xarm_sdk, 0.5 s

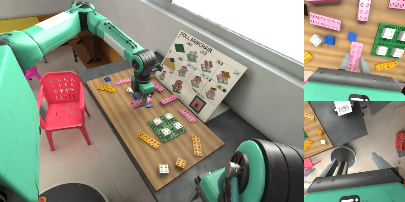R 442 -334 268, 0 0 -100, 0 -100 0, 110. L 517 194 81, 0 1 -100, 14 -99 -1, 31. Base. Camera 288 -346 642, 34 64 -69, 92 -39 8
right.set_servo_cartesian([442.3, -333.9, 268.2, 180.0, 0.1, 0.0])
right.set_gripper_position(850)
left.set_servo_cartesian([516.8, 193.5, 81.3, -179.6, -0.2, 8.0])
left.set_gripper_position(237)
base.move(0.0, 0.0, 0.0)

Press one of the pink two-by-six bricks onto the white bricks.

right.set_servo_cartesian([442.6, -334.4, 267.7, 180.0, 0.0, 0.0])
left.set_servo_cartesian([578.8, 112.0, 78.3, -179.7, -0.4, 9.4])
left.set_gripper_position(0)
base.move(0.0, -0.1, 0.0)
